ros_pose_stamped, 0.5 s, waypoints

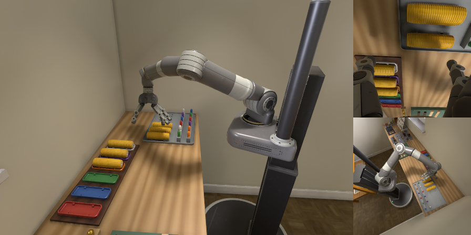R 640 98 132, -6 16 -99, -94 -35 0, 152, tips 0 -91 176, 30 124 157, 0 89 178, -30 120 161. Base. Camera 16 959 660, 41 -81 -43, -89 -45 1
pose: {position: {x: 0.6397, y: 0.0984, z: 0.1316}, orientation: {x: -0.818, y: 0.569, z: 0.069, w: 0.049}}
gripper: {position: 0.1523}
thumb: {thumb_x: 0.0000, thumb_y: -0.0913, thumb_z: 0.1760}
index: {index_x: 0.0303, index_y: 0.1242, index_z: 0.1569}
middle: {middle_x: 0.0000, middle_y: 0.0886, middle_z: 0.1782}
ring: {ring_x: -0.0303, ring_y: 0.1203, ring_z: 0.1609}
base: {forward: 0.0000, left: 0.0000, turn_left: 0.000}

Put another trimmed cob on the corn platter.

pose: {position: {x: 0.6414, y: -0.0540, z: 0.1092}, orientation: {x: -0.822, y: 0.570, z: 0.005, w: 0.002}}
thumb: {thumb_x: 0.0000, thumb_y: -0.0908, thumb_z: 0.1764}
index: {index_x: 0.0303, index_y: 0.1235, index_z: 0.1575}
middle: {middle_x: 0.0000, middle_y: 0.0881, middle_z: 0.1786}
ring: {ring_x: -0.0303, ring_y: 0.1230, ring_z: 0.1581}
base: {forward: -0.0002, left: 0.0000, turn_left: 0.000}
